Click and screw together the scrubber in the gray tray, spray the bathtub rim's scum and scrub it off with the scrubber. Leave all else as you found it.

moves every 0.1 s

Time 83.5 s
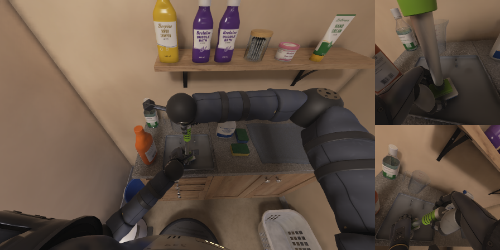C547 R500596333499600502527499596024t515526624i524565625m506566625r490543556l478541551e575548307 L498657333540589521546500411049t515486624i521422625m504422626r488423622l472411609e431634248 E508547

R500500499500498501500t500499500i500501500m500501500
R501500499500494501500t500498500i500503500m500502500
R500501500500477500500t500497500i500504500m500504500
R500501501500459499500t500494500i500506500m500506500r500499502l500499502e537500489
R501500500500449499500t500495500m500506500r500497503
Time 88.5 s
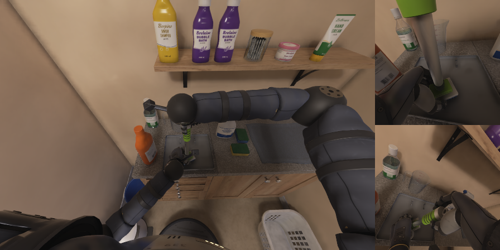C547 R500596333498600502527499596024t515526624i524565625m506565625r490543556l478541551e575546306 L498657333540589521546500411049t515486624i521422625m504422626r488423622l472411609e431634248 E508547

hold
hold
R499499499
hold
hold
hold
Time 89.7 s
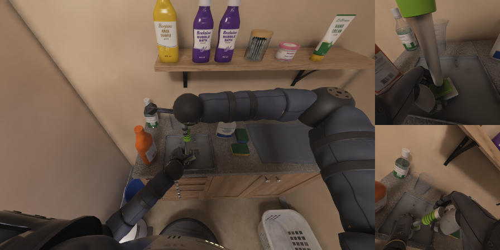C547 R500596333499600501503499600032t515522625i524569625m506569625r490543556l478541551e579547305 L499657333541589521546500411049t515486624i521422625m504422626r488423622l472411609e432634248 E508547

R502500500501450500500t500496500r500498504l500499503
R502500499501448500500t500498500r500496505
R500499500501450500500r500499506l501499505e532503485 Lt503464490m500513497
R499499500501453500500t500501500r500500504e523498488
R499500501501455500500m501501500r500501503l501499504
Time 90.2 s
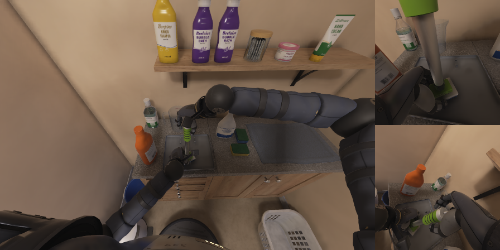C547 R500596333500600501423499564038t515520624i524573625m506573625r490541563l479539557e596549298 L498657333540589521546500411049t516486625i521422625m504422626r488423622l472411609e431634248 E508547

R500500501501457500500r500500502l500500502
R500500501500458500500r500500502l500500502
R500499500500457500500
R499500500500456500500e482522509
R500500500501453500500
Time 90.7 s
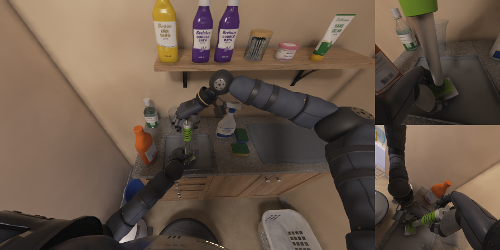C547 R500595333499600501401499490038t515520624i524573625m507574625r490541565l479539560e594555300 L498656333540589521546500411049t516486625i521422625m504422626r488423622l472411609e431633248 E508547

R500500500501451500500
R499499500501465500500
hold
hold
R502500499500500500500
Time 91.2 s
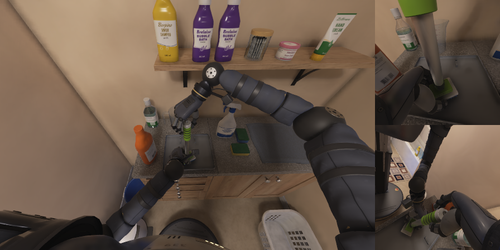C547 R500595333498600501412499452038t515520624i524573625m507574625r490541565l479539560e584559304 L498656333540589521546500411049t516486625i521422625m504422626r488424622l472411609e431634248 E508547

R501500500
Rt500503500i500498500m500498500
Rt500505500i500495500m500495500
Rt500505500 Lt501464490r501503499
Rt500505500i500495500m500495500
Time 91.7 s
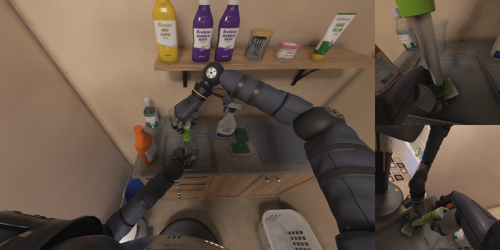C547 R500595333498600501412499452029t515524625i524569625m507569625r490541565l479539560e584559304 L498656333540589521546500411049t516486625i521422625m504422626r488424622l472411609e431634248 E508547

Rt500502500i500495500m500495500
Rt500499500i500495500m500495500
Ri500497500m500501500
Rt501513497i499497499m499497498l500500499
Rt502526492i499493497m499492496r500500497l500500497
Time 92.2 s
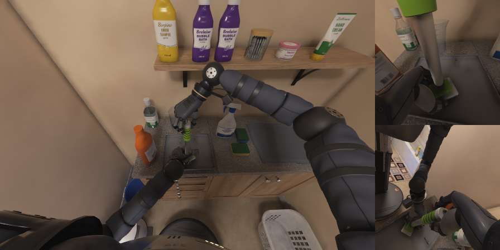C547 R500595333498600501412499452026t515525624i524565625m506567625r490541565l478539559e584559304 L498656333541589521546500411049t516486625i521422625m504422626r489423621l472411609e431634248 E508547

Rt503531490i498489496m499487495l501500497
R500500500500501500500t502527491i498487496r500500497
R500500500500518500500r500500497l501501498
R500500500500538500500t502527491l501501498e530492488
R501500500499547500500t503528490i498487496m500487495r500500497l500500498
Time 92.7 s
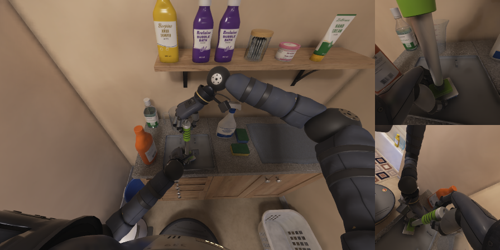C547 R500596333499600502401500486024t515527624i524565625m506567625r490541561l479540555e590559301 L499657333541589521546500411049t516486625i521422625m504422626r489423621l472411609e431634248 E508547

R501500499499546501500t503530488i498486495m500485494r500500497l500500498
R499500499500544501500l500500498
R498500500500543501500t503530489r500501497l500501498
R499500500499543501500l500501498
R500500500499544501500
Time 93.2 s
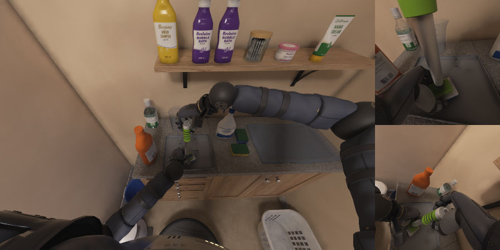C547 R500597333499600501422498562024t515527624i524565625m506567625r490541557l478541552e598551297 L498657333541589521546500411049t516486624i521422625m504422626r489423621l472411609e431634248 E508547

R500500500499545501500
R499500500499548501500r499501499l500501499
R499500501499551500500
R499500501499553500500
R499500500499553500500
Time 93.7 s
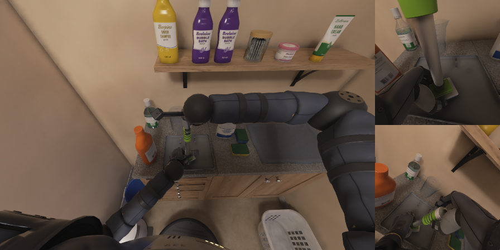C547 R500597333498600501501499600024t514527624i524565625m506567625r490542556l478542551e584548304 L498657333541589521546500411049t516486624i521422625m504422626r489423621l472411609e431634248 E508547

R499500499500540500500 Lt501464490r500502500
R500500499500519499500e480498505
Le501502501
hold
hold
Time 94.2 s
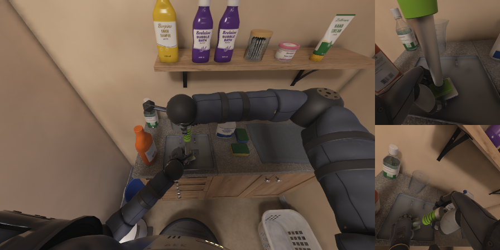C547 R500596333499600502527499596024t514527624i524565625m506567625r490542556l478542551e574548307 L498657333540589521546500411049t515485624i521422625m504422626r489423622l472411609e431634248 E508547

Rt504529490m499486495r500501500
Rt502514496i499493498m500493497
R500500500500499500500t500499500i500501500m501500500r500499500
R500500500500498500500t500498500i500502500m500502500r500499500
R500500500500494500500t500498500i500503500m500503500
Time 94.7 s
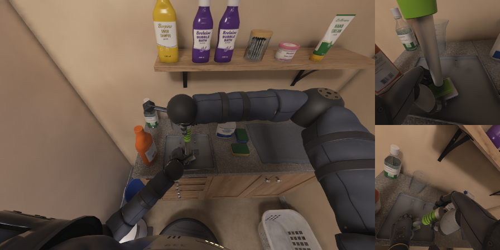C547 R500596333499600502524499597028t515525624i524567625m507569625r490542556l478542551e575548307 L498657333541589521546500411049t515485624i521422625m504422626r489423622l472411609e431634248 E508547

R500500500500477500500t500497500i500503500m500504500e522496494
R500500500500459500500t500494500i500506500m500506500r500499502l500499502
R501500499500450500500t500496500i500504500r500499503l500499503
R502500499500449500500i500503500m500501500r500499508l501498506
R501500500501451500500l500499504e532504485
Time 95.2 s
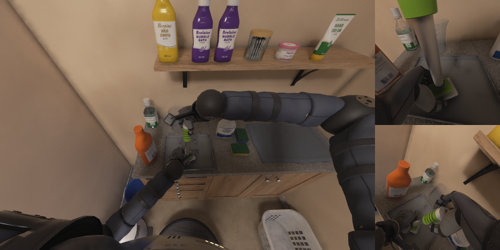C547 R499596333499600501450499586038t515520624i524573625m507574625r490540562l478540555e591549301 L498656333540589521546500411049t515485624i521422625m504422626r489423622l472411609e431634248 E508547

R499499500501453500500e523497488
R499499501501455500500r500500502l500500502
R500499501501457500500r500500502
R501500501500458500500
R500500500500458500500l501500501
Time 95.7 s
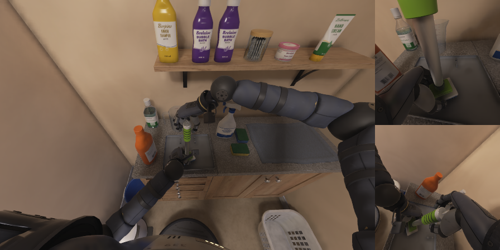C547 R500596333499600501403499523038t515520624i524573625m507573625r490540566l478540558e597551298 L498657333540589521546500411049t515485624i521422625m504422626r489423622l472411609e431634248 E508547

R499500500500457500500
R499500500501454500500
R499500500501452500500l500499501
R500500500500465500500
R500500500500485500500
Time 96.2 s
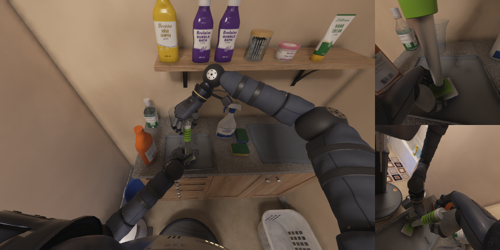C547 R500596333498600501412499453038t515520624i524573625m507573625r490540566l478539559e585559303 L499657333541589521546500411049t515486624i521422625m504422626r489423622l472411609e432634248 E508547

hold
Lt503464490i498521496m501513496r499503500
hold
hold
Rt500505500i500496500m500496500
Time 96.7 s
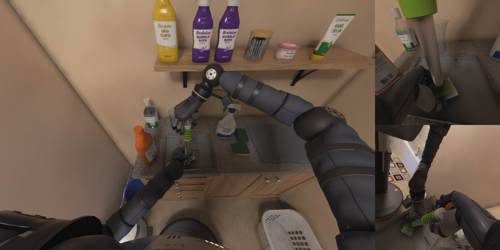C547 R500596333498600501412499453038t515520624i524573625m507573625r490540566l478539559e584559304 L499657333540589521546500411049t516486624i520422625m504422626r488423622l472411609e431634248 E508547

hold
Rt500505500i500496500m500496500
Rt500504500i500496500m500496500
Rt500504500i500496500m500496500
Rt500499500i500496500m500501500
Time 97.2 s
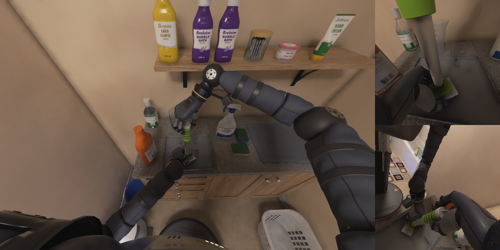C547 R500596333498600501412499453028t515525625i524567625m507568625r490540566l478539559e584559304 L498657333540589521546500411049t516486624i520422625m504422626r488423622l472411609e431634248 E508547

Ri500495500m500501500
Rt501511498i499497499m499495499r500500499
Rt502523494i498493498m499490497r500500497l501501498
Rt502519495i499495498m500492497
R500500500500508500500i499493498r500500497l501501497
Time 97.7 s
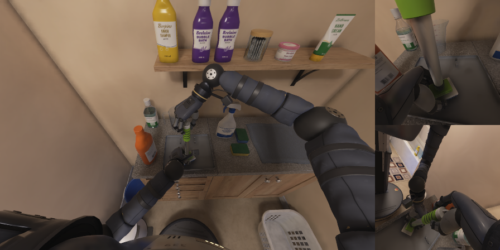C547 R500596333498600501411499454025t515527624i524566625m506567625r490540563l479540557e584559304 L498657333540589521546500411049t516486624i520422625m504422626r488423622l472411609e431634248 E508547

R500500500500528500500t502520494i499491497m500490496r500500497
R500500500500544500500t502521493i498490497m499489496l500500498
R501500499500547501500t503524492i498489497m499488496r500500497l500500498e529486487
R500500499499545501500t503527490i498488496m499487495l500500498 Lt501464490i500521496
R499500499499543501500t504530489i498486495m500485494r500501497l500501498
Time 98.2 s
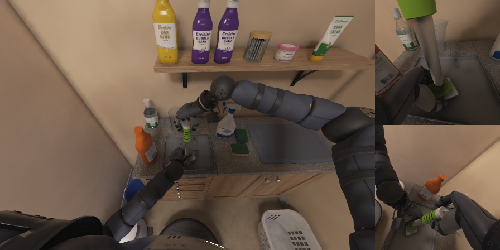C547 R500597333499600501404499528024t514528624i524565625m506567625r490540559l479540554e596555298 L498657333540589521546500411049t516486624i520422625m504422626r488423622l472411609e431634248 E508547

R499500499499542501500t504529489r500501497l500501498
R499500500499543501500l500501498e498490501
R499500501499545501500r500501498l500501498
R499500501500546501500
R499500501500549500500
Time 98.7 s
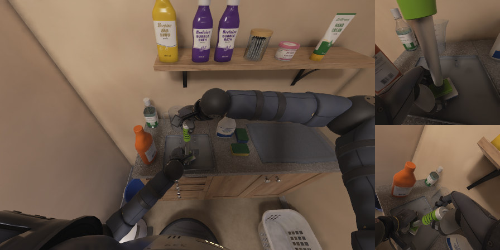C547 R500596333498600501455498589024t514528624i524565625m507567625r490542556l478542551e594548299 L498656333540589521546500411049t515486624i520422625m504422626r488423622l472411609e431634248 E508547

R499500500499552500500r499501499
R499500500499553500500e454495517
R500500501499548500500 Le500498500
R500500500500530500500
hold
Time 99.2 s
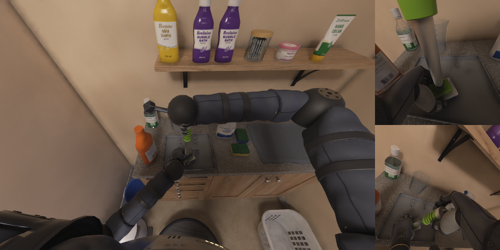C547 R500597333498600502527498596024t515528624i524565625m507567625r489542556l478542551e576548306 L499657333540589521546500411049t515486624i520422625m504422626r488423622l472411609e432634248 E508547

hold
Rt503521493i498490497m499489496r500501500
Rt503520494i498491497
Rt503519494
Rt501510498i499496499m500495499
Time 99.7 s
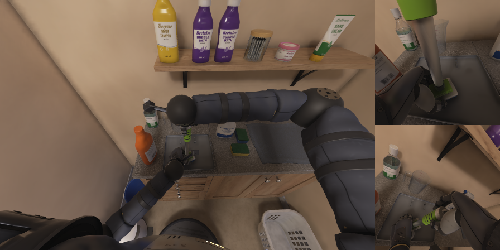C547 R500597333499600502527499596024t515527624i524565625m506567625r490543556l478542551e575548307 L498657333540589521546500411049t515486624i520422625m504422626r488423622l472411609e431634248 E508547

Rt499500500i501500500m501500500r500499500
R500500500499499500500t500499500i500501500m501502500
R500500500499498500500t500498500i500503500m500503500
R500500500500485500500t500497500i500504500m500504500e515496496
R500500500501465500500t500494500i500506500m500506500r500499502l500499502
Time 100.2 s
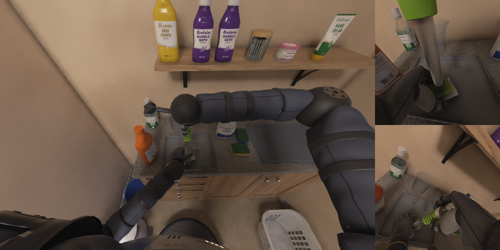C547 R500596333499600501511499599032t514523624i524569625m507572625r490542556l478542551e577546306 L499656333540589521546500411049t515486624i520422625m504422626r488423622l472411609e432633248 E508547

R501500500501453499500t500495500i500504500m500504500r500499504l501498503
R502500500500449499500t500498500m500501500l501498506e543503484
R501500499500450500500r500499506l500500504 Le500497499
R500499500501453500500l500500503
R499500500501455500500r500499505l500500502e520503490
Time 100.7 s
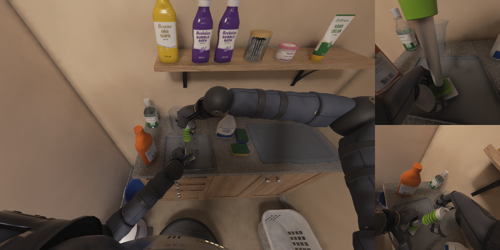C547 R500597333500600501429499570038t514520624i524573625m507574625r490540563l478540557e595548299 L498657333540589521546500411049t515486624i520422625m504422626r488423622l472411609e431634248 E508547

R500501500500457501500r500500502
R500500501500459501500r500500502l501500501
R500500501500459500500l501500501
R499500501501457500500
R499500500501455500500l500499501
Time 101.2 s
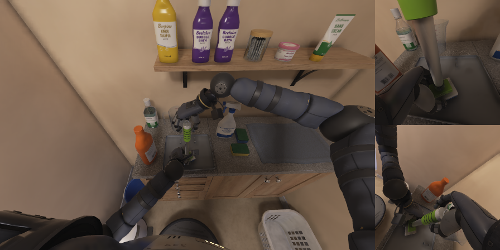C547 R500597333499600501400499500038t514520624i524573625m507574625r490540566l479540559e595554299 L498657333540589521546500411049t515486624i520422625m504422626r488423622l472411609e431634248 E508547

R500500500501452499500
R500499500501459500500
R499500499500478500500
R500500499
hold
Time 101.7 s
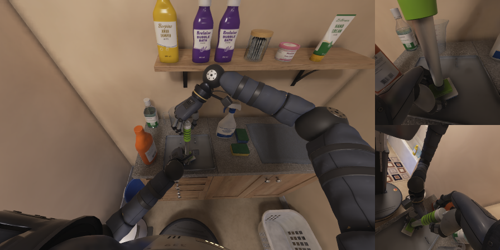C547 R500596333498600501411499455038t514520624i524573625m507574625r490540566l478539559e585559303 L499657333540589521546500411049t515486624i520422625m504422626r488423622l472411609e431634248 E508547

hold
R500501501500500500500
Rt501504500i499497500m500497500
R500500500t501505500i499496500m500495500
Rt500505500i500496500
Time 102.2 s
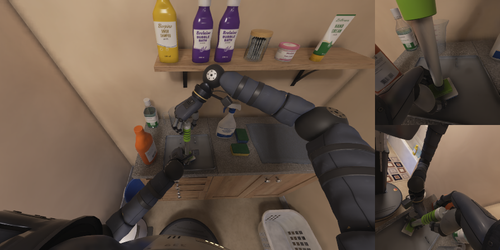C547 R500597333498600501411499455031t515524624i523570625m507570625r490540566l478539559e585559303 L498657333540589521546500411049t515486624i520422625m504422626r488423622l472411609e431634248 E508547

Rt500504500i500496500m500495500
Rt500504500i500496500m500495500
Rt500499500i500496500m500498500
Rt500505499i500499500m499498499
Rt502518495i499494498m499493497r500501498l501501498
Rt503530490i498489496m499488495r500500497
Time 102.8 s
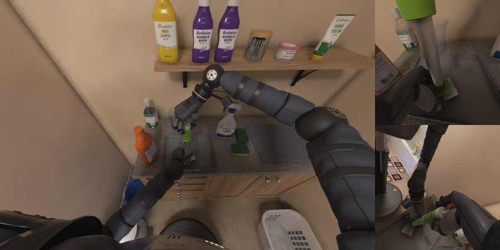C547 R500596333498600501411499455025t515526624i524566625m506567625r490540565l479539558e585559303 L498657333540589521546500411049t515486624i520422625m504422626r488423622l472411609e431634248 E508547

Rt503532488i498486495m500486494l501500497
R500500500500502500500i498485495m500485494r500500497l500500498
R500500500500519500500r500500497l500500498
R500500500500539500500r500500497l501500498
R501500499500546501500r500500497l501501498
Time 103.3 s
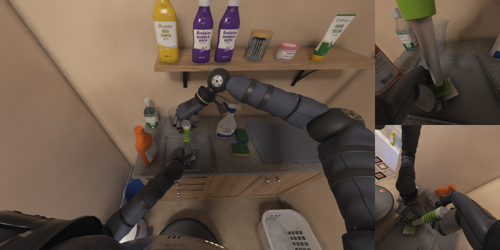C547 R500597333499600501400499491024t514528624i524566625m507567625r490540561l479540555e591558301 L498657333540589521546500411049t515486624i520422625m504422626r488423622l472411609e431634248 E508547

R500500499500545501500e524480489 Lt500464490i501521496
R499500500499543501500r500501497l500500498
R499500500499542501500e507485496
R499500500499542501500r500501498l500500498
R499500500499543501500
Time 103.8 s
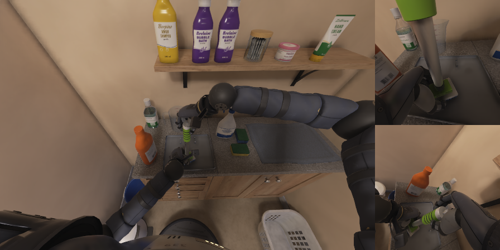C547 R500597333499600501423498564024t514528624i524566625m507567625r490541557l479540552e598550297 L498657333540589521546500411049t514485624i522422626m504422626r488423622l472411609e431634248 E508547

R500500500499545501500
R499500501499548500500r499501499l500501499 Lt503464490
R499500501499551500500
R499500501500552500500
R499500501500552500500t505529489r500501499l500501500e455496515
